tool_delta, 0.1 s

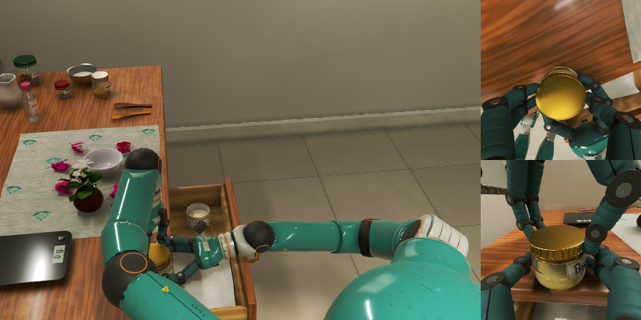R -190 971 1044, -96 18 -20, -21 0 98, 70, tips 0 -47 146, 12 39 146, -12 41 146. L -198 936 1041, 0 100 -1, 36 1 93, 65, tips 0 42 145, 12 -39 147, -12 -41 147. Camera 1118, 0 55 83, 100 1 0

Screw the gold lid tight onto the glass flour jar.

R500499500500500500485t500526496i500479496m500478497 L500501500499499551485t500475495i500520497m500523496
